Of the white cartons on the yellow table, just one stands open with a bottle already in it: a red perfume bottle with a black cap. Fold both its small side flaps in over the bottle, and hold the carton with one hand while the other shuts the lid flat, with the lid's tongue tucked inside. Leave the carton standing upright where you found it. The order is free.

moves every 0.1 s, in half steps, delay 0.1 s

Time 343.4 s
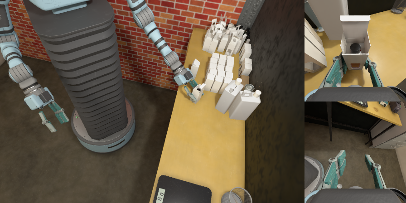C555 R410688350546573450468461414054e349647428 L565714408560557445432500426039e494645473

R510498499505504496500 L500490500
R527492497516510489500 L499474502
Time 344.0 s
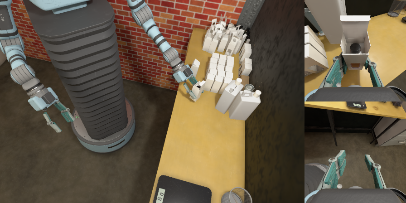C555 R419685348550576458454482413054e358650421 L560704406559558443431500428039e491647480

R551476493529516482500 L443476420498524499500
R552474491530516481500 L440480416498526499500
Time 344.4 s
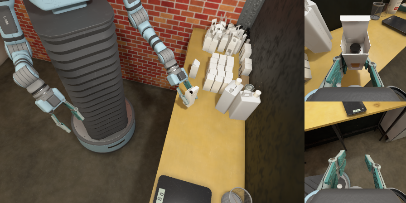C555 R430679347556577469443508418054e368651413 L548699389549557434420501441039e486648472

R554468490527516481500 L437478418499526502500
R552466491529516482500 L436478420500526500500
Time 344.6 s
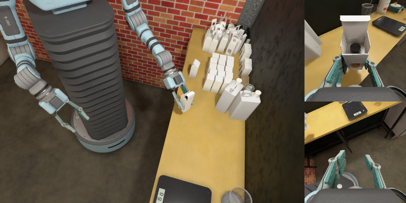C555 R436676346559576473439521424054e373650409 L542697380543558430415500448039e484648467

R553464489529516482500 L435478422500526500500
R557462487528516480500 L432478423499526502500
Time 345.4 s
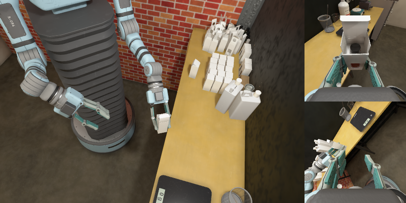C555 R461659339575566488436565459054e391643393 L512688348514558419401500483039e476644445

R553460480526516483500 L426476433500528500500
R553472480521514484500 L425474435500528500500
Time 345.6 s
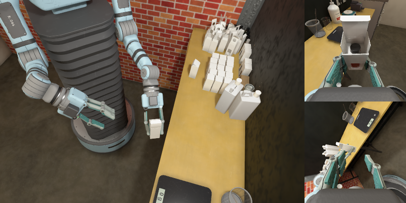C555 R467654337578562490439573470054e395640390 L504686340506557418400500493039e475641439

R549490485513510489500 L431476443499526502500
R541512489 L447482457499520502500
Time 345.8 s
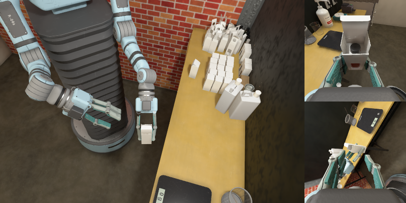C555 R474652334581558492441579480054e398638388 L495683332496557418400500506039e475637433

R530518497 L467488473500512500500
R512512500498500499500 L486494489
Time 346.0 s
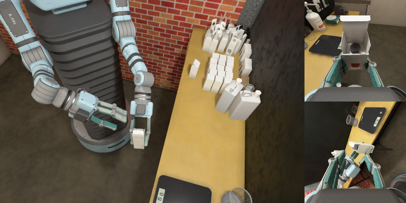C555 R477654334581558492442579481054e401636388 L491682329492557418400500510039e474635430

L496496500
hold
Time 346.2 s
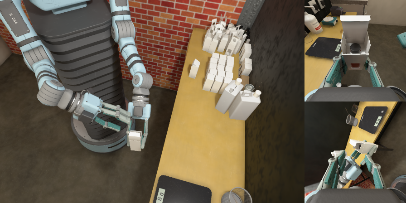C555 R478654334581558492442579480054e401636388 L491681328491557419401500511039e474634430

hold
R500500500 L500500500
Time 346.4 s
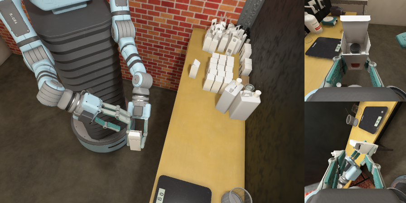C555 R478654334581557491442579480054e400637388 L490681328491557418401500511039e474634430

hold
hold
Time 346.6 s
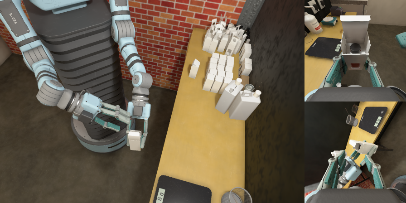C555 R478654334581557491442579480054e401637388 L490681328491557418401500511039e474634430

hold
R515500497
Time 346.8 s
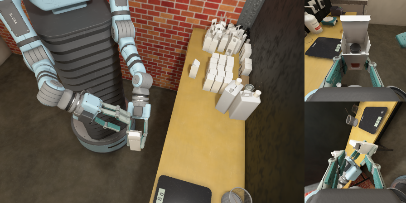C555 R478654334581558491442579480054e401637388 L490681328491557419401500511039e474634430

R531502495
R538504495
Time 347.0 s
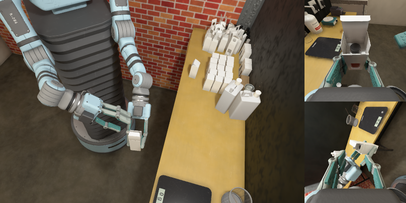C555 R481655333582557492442579480054e403635388 L490681328491557418401500511039e474634430

R541504494500502500500
R538504495
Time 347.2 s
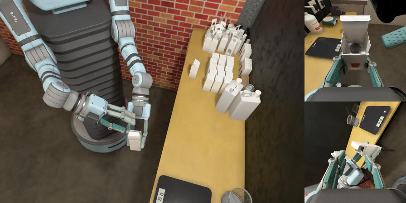C555 R484655333581557492442579480054e406633387 L490681328491557419401500511039e474634430

R531504495
R523504497
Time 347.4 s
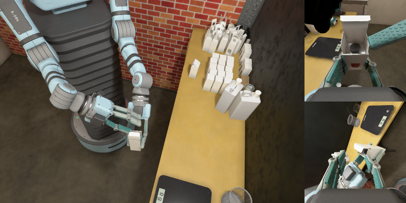C555 R488656332581557492442579481054e408631386 L490681328491557419401500511039e474634430

R515504497
R512502500
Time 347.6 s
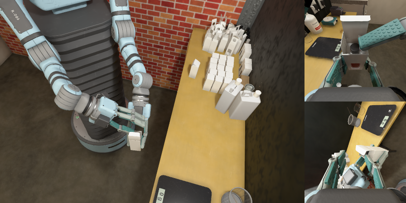C555 R491656332581557491442579481054e409629385 L490681328491557419401500511039e474634430

R512494500
R515482502
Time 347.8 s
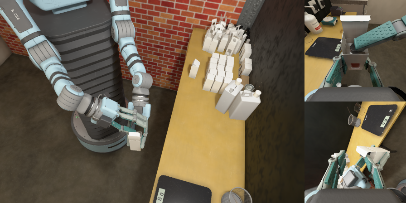C555 R492656332581557491442579481054e410628385 L490681328491557419401500511039e474634430

R520474502
R525478501
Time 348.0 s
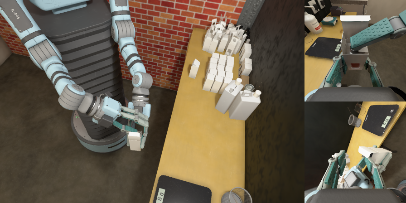C555 R494654332581557491442579481054e412627385 L490681328491557419401500511039e474634430

R529486498
R530500497
